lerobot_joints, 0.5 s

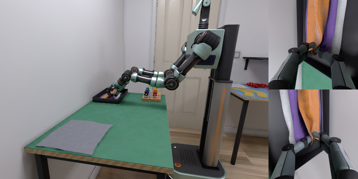R joints 30 -11 70 4 -56 -5, 728 -93 60, 67 24 -70, 72 0 69, 0, tips 0 -10 143, 12 5 145, -12 6 145. L joints 30 -10 70 6 -56 -6, 729 102 58, 67 -24 -70, -72 0 -69, 0, tips 0 10 143, 12 -2 146, -12 -3 143. Torso joints 669. Base. Camera 343 1191 386, 16 -96 -24, -98 -17 2
{"right_j1.pos": 29.9, "right_j2.pos": -11.2, "right_j3.pos": 69.8, "right_j4.pos": 3.6, "right_j5.pos": -56.2, "right_j6.pos": -4.5, "right_grip.pos": 0, "right_thumb_x.pos": 0.0, "right_thumb_y.pos": -10.5, "right_thumb_z.pos": 142.6, "right_index_x.pos": 11.5, "right_index_y.pos": 5.5, "right_index_z.pos": 144.9, "right_middle_x.pos": -11.5, "right_middle_y.pos": 6.1, "right_middle_z.pos": 144.9, "left_j1.pos": 29.9, "left_j2.pos": -9.8, "left_j3.pos": 69.7, "left_j4.pos": 5.5, "left_j5.pos": -56.1, "left_j6.pos": -5.6, "left_grip.pos": 0, "left_thumb_x.pos": 0.0, "left_thumb_y.pos": 10.3, "left_thumb_z.pos": 143.2, "left_index_x.pos": 11.5, "left_index_y.pos": -1.7, "left_index_z.pos": 146.0, "left_middle_x.pos": -11.5, "left_middle_y.pos": -3.0, "left_middle_z.pos": 142.9, "t1.pos": 668.6, "forward.pos": 0.0, "left.pos": 0.0, "turn_left.pos": 0.0}

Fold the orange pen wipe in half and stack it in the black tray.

{"right_j1.pos": 29.6, "right_j2.pos": -11.3, "right_j3.pos": 70.2, "right_j4.pos": 3.4, "right_j5.pos": -57.3, "right_j6.pos": -4.2, "right_grip.pos": 0, "right_thumb_x.pos": 0.0, "right_thumb_y.pos": 4.5, "right_thumb_z.pos": 135.6, "right_index_x.pos": 11.5, "right_index_y.pos": -5.5, "right_index_z.pos": 138.9, "right_middle_x.pos": -11.5, "right_middle_y.pos": -5.9, "right_middle_z.pos": 138.9, "left_j1.pos": 29.2, "left_j2.pos": -10.0, "left_j3.pos": 70.7, "left_j4.pos": 5.3, "left_j5.pos": -57.0, "left_j6.pos": -5.3, "left_grip.pos": 0, "left_thumb_x.pos": 0.0, "left_thumb_y.pos": -5.7, "left_thumb_z.pos": 135.2, "left_index_x.pos": 11.5, "left_index_y.pos": 13.3, "left_index_z.pos": 138.0, "left_middle_x.pos": -11.5, "left_middle_y.pos": 3.0, "left_middle_z.pos": 139.9, "t1.pos": 668.6, "forward.pos": -0.1, "left.pos": 0.1, "turn_left.pos": 0.0}
